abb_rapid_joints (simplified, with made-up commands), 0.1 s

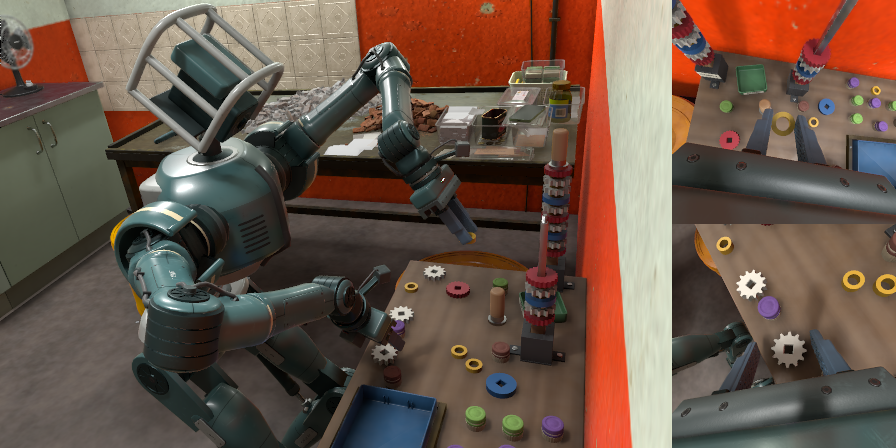R joints 109 47 -125 130 -103 31 15, 367 -64 47, 17 55 -81, 95 -32 -2, 65. L joints 129 25 -114 110 -95 65 81, 504 61 218, 58 -5 -81, -9 -100 0, 29. Torso joints 265. Base. Camera 675 -863 741, -38 80 -46, 92 37 -12
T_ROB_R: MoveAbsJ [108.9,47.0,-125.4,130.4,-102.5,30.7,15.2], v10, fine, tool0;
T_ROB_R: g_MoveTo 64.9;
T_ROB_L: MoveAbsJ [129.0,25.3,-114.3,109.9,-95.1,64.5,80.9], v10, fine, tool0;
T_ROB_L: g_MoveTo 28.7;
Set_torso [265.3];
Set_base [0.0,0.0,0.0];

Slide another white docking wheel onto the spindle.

T_ROB_L: MoveAbsJ [129.0,24.2,-110.5,100.3,-89.4,65.4,67.9], v400, fine, tool0;
T_ROB_L: g_MoveTo 22.8;
Set_base [-0.1,-0.1,0.0];
